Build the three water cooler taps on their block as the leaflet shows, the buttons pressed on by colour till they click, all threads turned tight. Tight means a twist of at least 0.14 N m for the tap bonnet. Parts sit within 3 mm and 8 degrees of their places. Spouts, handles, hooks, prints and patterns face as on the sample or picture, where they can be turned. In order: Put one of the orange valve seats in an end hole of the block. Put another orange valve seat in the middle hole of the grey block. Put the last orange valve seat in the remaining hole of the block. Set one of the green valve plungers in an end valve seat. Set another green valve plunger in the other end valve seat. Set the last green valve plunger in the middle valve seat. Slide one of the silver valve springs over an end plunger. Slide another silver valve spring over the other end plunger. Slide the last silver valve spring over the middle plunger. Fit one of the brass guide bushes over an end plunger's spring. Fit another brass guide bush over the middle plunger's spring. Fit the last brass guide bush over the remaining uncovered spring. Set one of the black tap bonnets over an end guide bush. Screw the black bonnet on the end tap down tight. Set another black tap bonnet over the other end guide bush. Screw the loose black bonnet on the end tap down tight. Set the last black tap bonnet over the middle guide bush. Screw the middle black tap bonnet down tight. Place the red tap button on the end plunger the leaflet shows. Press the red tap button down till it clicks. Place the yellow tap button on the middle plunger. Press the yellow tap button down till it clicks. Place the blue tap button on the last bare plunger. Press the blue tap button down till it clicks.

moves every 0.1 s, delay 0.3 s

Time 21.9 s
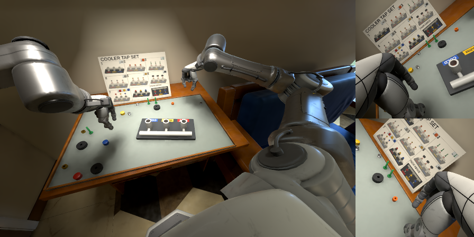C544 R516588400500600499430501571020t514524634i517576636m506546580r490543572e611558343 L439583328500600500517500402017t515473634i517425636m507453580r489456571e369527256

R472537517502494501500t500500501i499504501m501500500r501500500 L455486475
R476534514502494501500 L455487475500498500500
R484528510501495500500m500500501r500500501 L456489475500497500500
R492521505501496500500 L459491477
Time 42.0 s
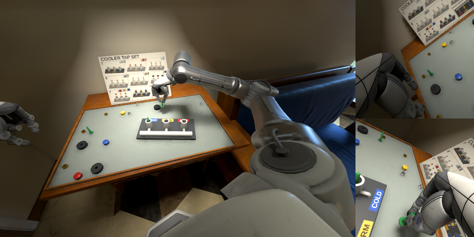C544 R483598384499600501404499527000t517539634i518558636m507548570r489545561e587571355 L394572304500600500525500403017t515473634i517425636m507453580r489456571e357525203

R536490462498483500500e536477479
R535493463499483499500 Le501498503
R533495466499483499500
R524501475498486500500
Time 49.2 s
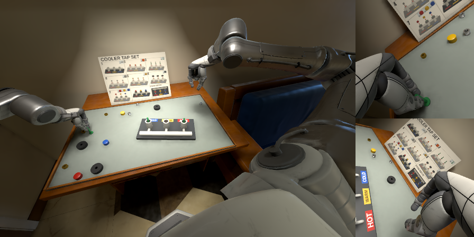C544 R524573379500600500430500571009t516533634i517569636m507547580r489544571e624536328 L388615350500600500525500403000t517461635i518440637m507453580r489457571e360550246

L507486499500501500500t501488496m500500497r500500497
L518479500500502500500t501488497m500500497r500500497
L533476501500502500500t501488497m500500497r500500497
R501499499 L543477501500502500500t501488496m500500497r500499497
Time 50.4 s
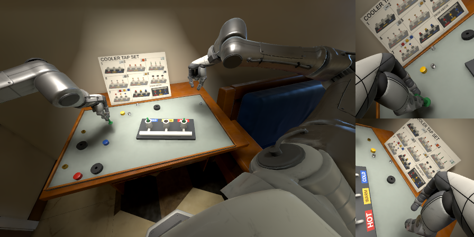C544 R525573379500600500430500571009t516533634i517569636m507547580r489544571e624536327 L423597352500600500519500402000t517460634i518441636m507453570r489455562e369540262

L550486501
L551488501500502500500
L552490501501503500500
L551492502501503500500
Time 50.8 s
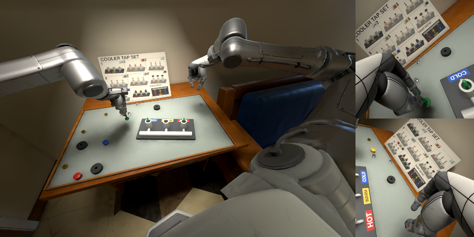C544 R524573379500600500430500571009t516533634i517569636m507547580r489544571e624536327 L445590353500600500515499401000t517460634i518441636m507452568r489454561e379535274

L552495502
L550503501500502500500
L545513500500503500500
L532518500
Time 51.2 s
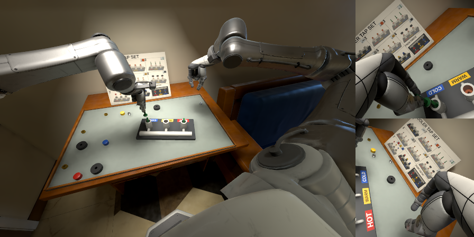C544 R524573378500600500430500571009t516533634i517569636m507547580r489544571e624536327 L468586354500600500512500401000t517460634i518441636m507452568r489454561e394531286

L516519499501502499500
L505515499
L500507498
hold
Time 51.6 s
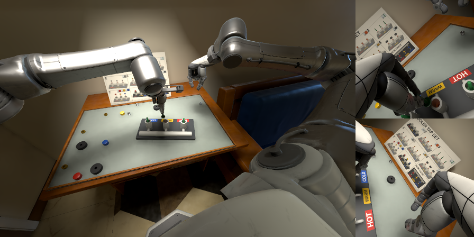C544 R524573378500600500430500571009t516533634i517569636m507547580r489544571e624536328 L487590355499600499509499400000t517460634i518441636m507452568r489454561e409532295

hold
hold
L500503499
L499507500
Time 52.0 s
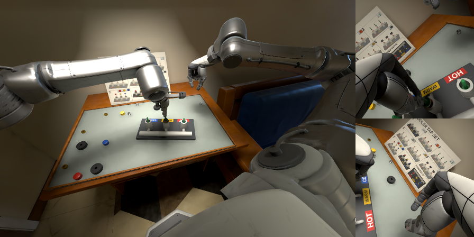C544 R524573378500600500430500571009t516533634i517569636m507547580r489544571e624536328 L488595355500600500508500400000t517460634i518441636m507452568r489454561e410535296

L499507500
L500506499
hold
hold
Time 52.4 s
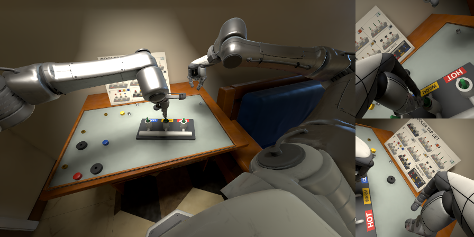C544 R524573378500600500430500571009t516533634i517569636m507547580r489544571e624536328 L488596356500600500508500400000t517460634i518441636m507452568r489454561e410536296

L499499499
hold
L499501499
L500506498
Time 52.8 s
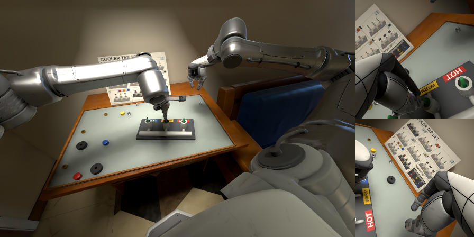C544 R524573378500600500430500571009t516533634i517569636m507547580r489544571e624536328 L488598356500600500508500400000t517460634i518441636m507452568r489454561e410537296

L500511497t501491497i501509497r500499499
L500511498t500497499i500503499r500499500
L500508498t500501500i500499500r500501500
Lr500501501
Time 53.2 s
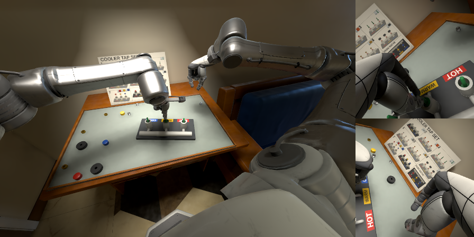C544 R524573378500600500430500571009t516533634i517569636m507547580r489544571e624536328 L488599356500600500508500400000t517460634i518441636m507452568r489454561e410537297

L500500498t500501500i500499500
hold
Lt500503500i500497500
Lt499506500i499492500m500500502r500501503
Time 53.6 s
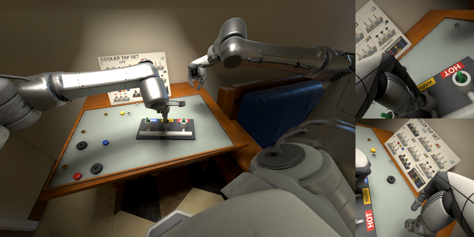C544 R524573378500600500430500571009t516533634i517569636m507547580r489544571e624536327 L488603356500600500508500400000t516462635i517440636m507452568r489455561e410539297

Lm500503505r500501506
Lt500503500m500501507r500502507
Lm500500504r500501506
L499498499t500499500m500500503
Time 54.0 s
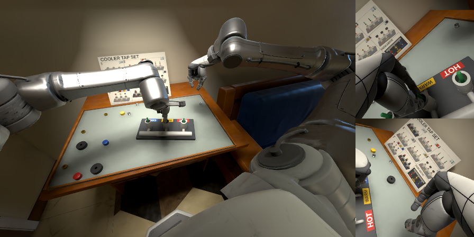C544 R524573378500600500430500571009t516533634i517569636m507547580r489544571e624536328 L488603355500600500508500400004t516465635i517437636m507452569r489455562e410539297

L497489500500499500500t500503500i500497500m500500502r500500502
L492480503t499504500i499496500m500500502
L477481511500498500500m500500502r500500501
L461488519500497500500m500500502
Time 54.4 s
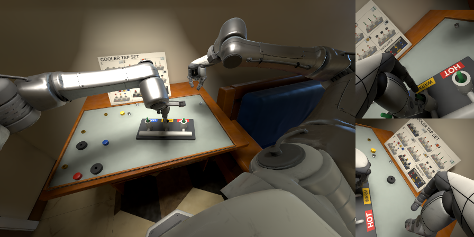C544 R524573378500600500430500571009t516533634i517569636m507547580r489544571e624536328 L488603356500600500508500400009t516468634i517431636m507453575r489457570e410539297

L452495523500496500500m500500502
L451500524500496500500m500500502
L452505524500497500500m500499502
L453508523501497500500
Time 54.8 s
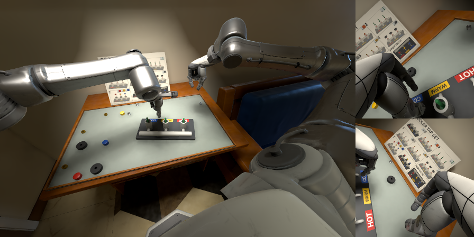C544 R524573378500600500430500571009t516533634i517569636m507547580r489544571e624536328 L479596361500600500511500401015t515472635i516428636m507454578r489457571e404536294

L452510523501497500500
L452513523501497500500e488519494
L454516522501496500500
L456520521501496500500
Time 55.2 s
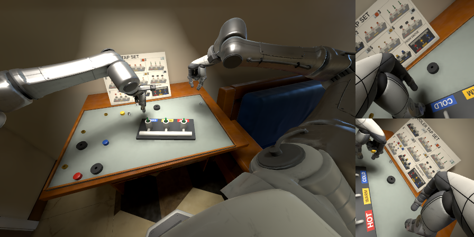C544 R524573378500600500430500571009t516533634i517569636m507547580r489544571e624536327 L458598371500600499516499401016t515472634i516427636m507453580r489457571e396539289

L461525519501497500500
L467529516501497500500
L480528509501497501500
L492522503
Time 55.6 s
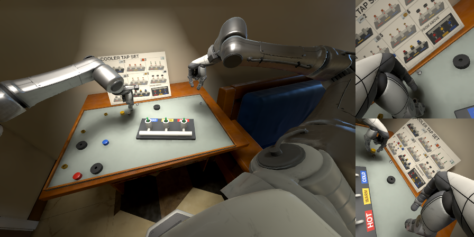C544 R524572378500600500430500571009t516533634i517569636m507547580r489544571e624535327 L438605382501600499521499402016t515472634i516427636m507453580r489457571e391546286

L499511500501499500500
hold
hold
L500499498
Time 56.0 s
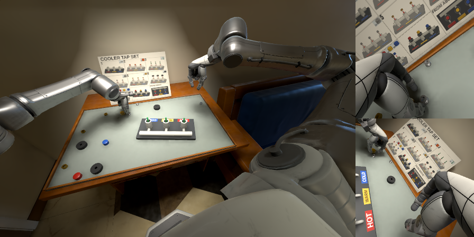C544 R524572378500600500430500571009t516533634i517569636m507547580r489544571e624535327 L428617387500600499524499403016t515472634i516427636m507453580r489457571e392553286

L500500498
L501505498
L501509498t501497500i501505500
L501509498t501494500i501508500
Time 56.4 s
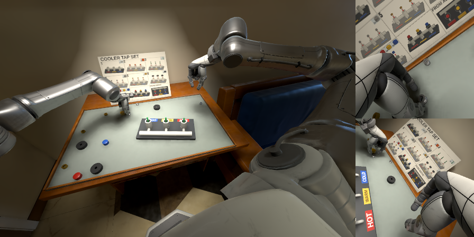C544 R524572378500600500430500571009t516533634i517569636m507547580r489544571e624535327 L428618387500600500525500403016t515472634i516427636m507453580r489457571e391554286

L500506499
L500502499t501495500i501508499
Lt501495500i501508499
Lt501495500
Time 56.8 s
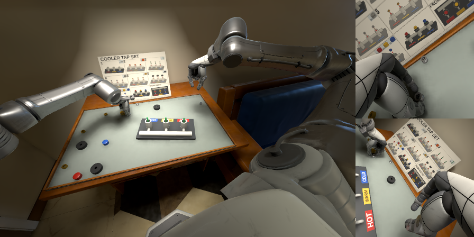C544 R524572378500600500430500571009t516533634i517569636m507547580r489544571e624535327 L428622386500600500525500403011t515469634i517431636m507453580r489457571e392555286

Lt500498499i500505498
Lt500494498i501509497m500500499r500500499
Lt501490496i502512495m500500496r500500497
L501499497t501488496i502513496
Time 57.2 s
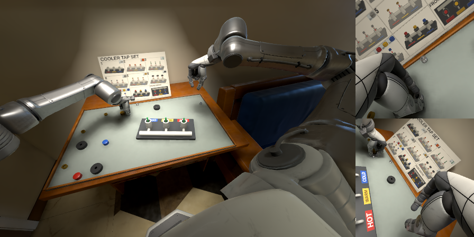C544 R524572378500600500430500571009t516533634i517569636m507547580r489544571e624535327 L428622387500600500525500403004t516465635i517435637m507453580r489457571e392556286

L503491496t501488497i502513496m500500497r500500497
L506482494t501488497m500500497r500500497
L514474487t501488497m500500497r500500497
L523471479t501488496m500500497r500500497
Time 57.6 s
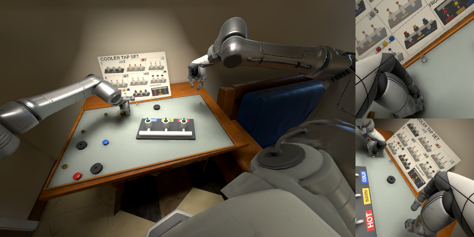C544 R524572378500600500430500571009t516533634i517569636m507547580r489544571e624535327 L428622386500600500525500403003t516464634i517437635m507452577r489456569e392556286

L529471474t501488496m500500497r500499497
L531472473t501488497m500500497r500499497
L532473472t501489497m500500497r500499497
L533475471t501489497m500500497r500499498
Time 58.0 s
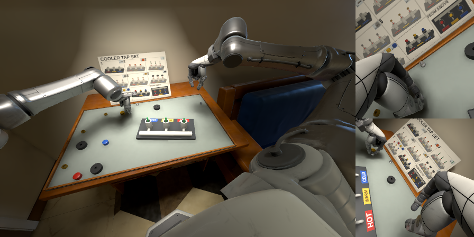C544 R524572378500600500430500571009t516533634i517569636m507547580r489544571e624535327 L434613381500600501525501403003t516464634i517437636m507452574r489456565e390549285

L534476471t501488496m500500497
L534477471t501488496m500499498r500498499e509488505
L533480471t501488496e511488506
L530485473t501489497e513488507
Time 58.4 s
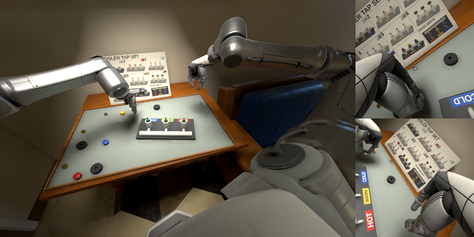C544 R524572378500600500430500571009t516533634i517569636m507547580r489544571e624535327 L448602370500600501525501403003t516464634i517437636m507452570r489455561e391540285

L522495480t501489497e510495506
L513503488499500500500t501489497e507501505
L505504494t501488497e505504504
Lt501488497
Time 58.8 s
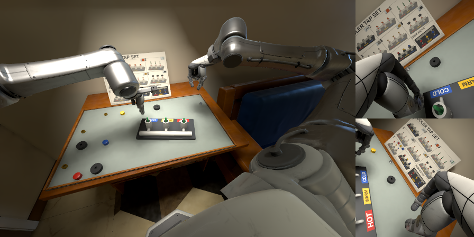C544 R524572378500600500430500571009t516533634i517569636m507547580r489544571e624536328 L462593359500600501525501403004t516464634i517437636m507451568r489453560e394534287

L500499498t501488496
Lt501488496
Lt501488496
Lt500489497
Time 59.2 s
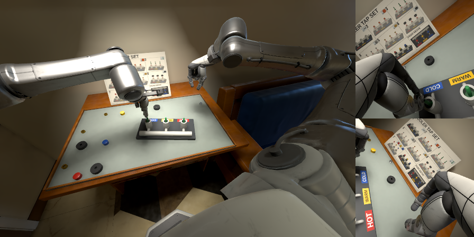C544 R524572378500600500430500571009t516533634i517569636m507547580r489544571e624536328 L466595356500600500525500403004t516464634i517437636m507451568r489453560e396534288

L499503499t500489497
L499509499t500488497
L500511499t501488497
L500509499t501488496
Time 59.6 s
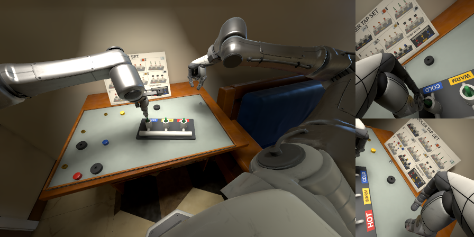C544 R524572378500600500430500571009t516533634i517569636m507547580r489544571e624536328 L466594355500600500525500403004t516464634i517437636m507451568r489453560e396534288

L500509498t501488496
L500512498t501488496
L500512498t500494498i501506498
L499510499t500500501i500501500
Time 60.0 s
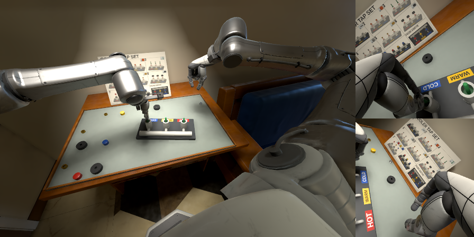C544 R524572378500600500430500571009t516533634i517569636m507547580r489544571e624536327 L466599356500600500525500403004t516464634i517437636m507451568r489453560e396536289

L499506499t500501500i500499500
hold
L500499498t500500499i500499500
Lt500501500i500499500
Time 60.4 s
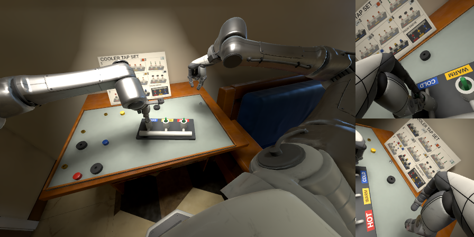C544 R524572378500600500430500571009t516533634i517569636m507547580r489544571e624536327 L466604356500600500525500403005t516465634i517437636m507451568r489453560e396539289

Lt499505500i499495500m500500501
Lt499508500i499491499m500499504r500502505
Lt499506500m500502507r500503507
Lt500502500m500504506r500503507
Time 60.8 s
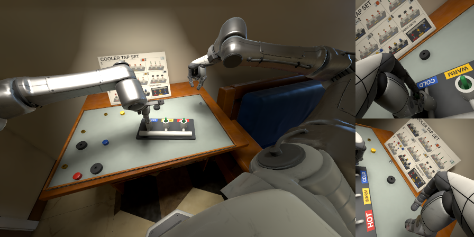C544 R524572378500600500430500571009t516533634i517569636m507547580r489544571e624536327 L466605355500600500525500403007t516466634i517435636m507451568r489453560e396540289

Lt500499500i500499500m499501506r500501506
R502502502t500497500i500503500 L500494498m499500505
R505509507t499495500i499505500 L499484498
R509518515 L491477492r500500501
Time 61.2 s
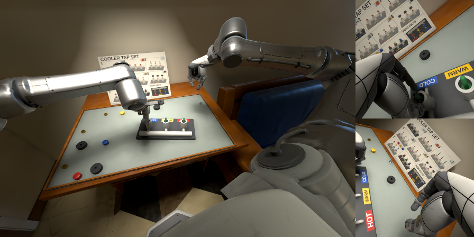C544 R524572378500600500430500571009t516533634i517569636m507547580r489544571e624536327 L466605355500600500525500403017t515473634i516427635m507453575r489456567e396540289

R513526522i500502500 L477475483m500500501
R514531526 L466476476
R514533527 L461478472
R515534528 L460480471
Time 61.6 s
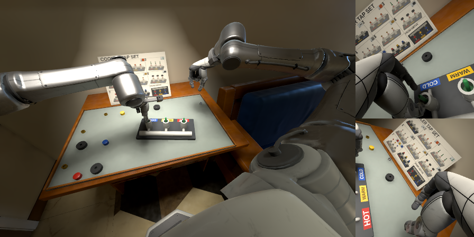C544 R526577382500600500430500571015t515529634i516572636m507548580r489544571e624537327 L464599354500600500525500403016t515472634i516426635m507453579r489456571e394536287

R516535528 L460481471
R516535528 L460482471
R516536527 L459482471
R515536526 L459483470
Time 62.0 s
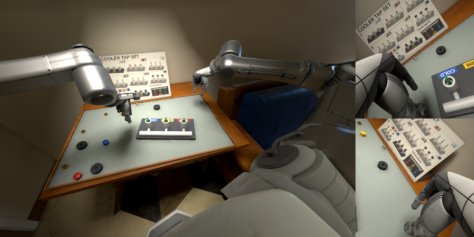C544 R533592395500600499430501571016t515528634i517573636m507548580r489544571e625543328 L449590343500600501525500403016t515472634i516426635m507454579r489456571e380530274

R512534523 L459484470
R509529517501501500500 L458484470
R505522508 L458484470
R502513502 L459486470
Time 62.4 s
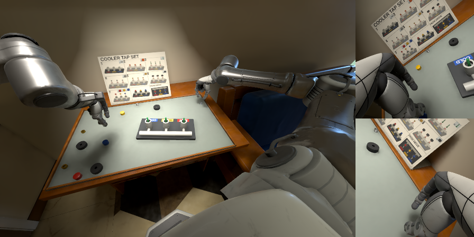C544 R540608408500600499429501571016t515528634i517573636m507548580r489544571e624553331 L432582331500600501525500403016t515472634i516426635m507454579r489456571e367526254

R500505500 L459486470
L460488471
L461490472
L467494476
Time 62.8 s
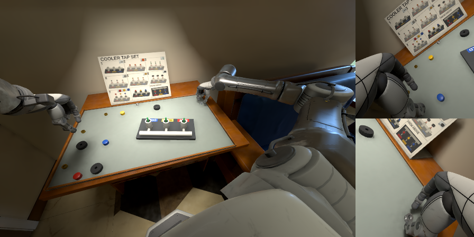C544 R543618413500600499430500571016t515528634i517573636m507548580r489544571e622560332 L414576318500600500525500403016t515472634i516426635m507454579r489456571e359525230

L477499483
L487502490
L494501496
hold
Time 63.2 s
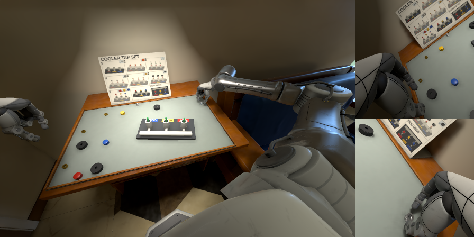C544 R543619413500600500430500572016t515528634i517573636m507548580r489544571e622561332 L398571307500600500525500403016t515472634i516426635m507454579r489456571e357525208

hold
hold
hold
hold
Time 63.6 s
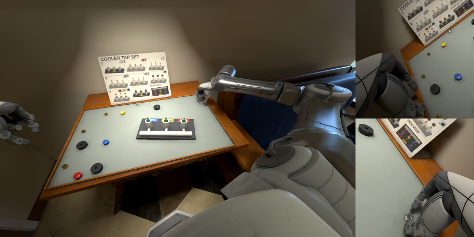C544 R543619413500600500430500572016t515528634i517573636m507548580r489544571e622561332 L394572304500600500525500403016t515472634i516426635m507454579r489456571e357525204

L501500499
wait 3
R501500501
R502502502
R501505501
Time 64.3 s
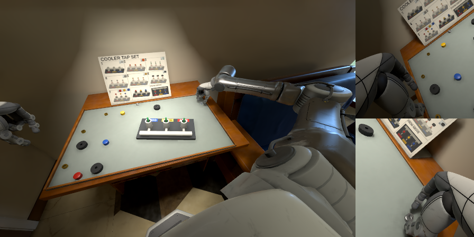C544 R543619413500600500430500572016t515528634i517573636m507548580r489544571e622561332 L394572304500600500525500403016t515472634i516426635m507454579r489456571e357525204

R500507500t501503500i500497500
R500507499t501506500i500494500
R501505499i500494500
R501502499t501505500i500493500
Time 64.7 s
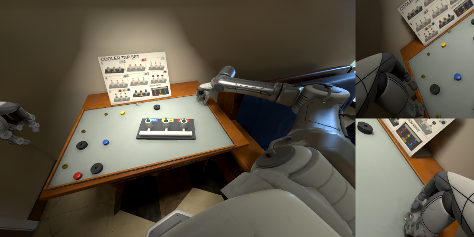C544 R543621414500600500430500571016t515528634i517573636m507548580r489544571e622562333 L394572304500600500525500403016t515472634i516426635m507454579r489456571e357525204

Rt501504500i501493500
Rt501504500i501492499
Rt500502500i501490499
Rt500504499i501492498
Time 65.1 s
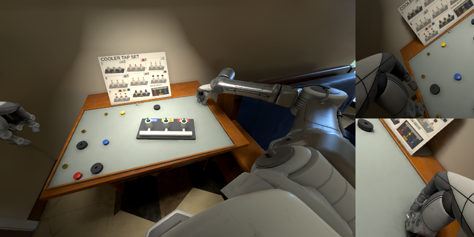C544 R543622414500600500430500571007t516534634i517567636m507548580r489544571e622563333 L394572304500600500525500403016t515472634i516426635m507454579r489456571e357525204

Rt501509497i502489496m500499498r500500498
R500499498500499500500t501513496i502487495m500500496r500500497
R498492495500495500500t501513496r500500497
R496482490500490500500t501513496i502487496m500500497r500500497
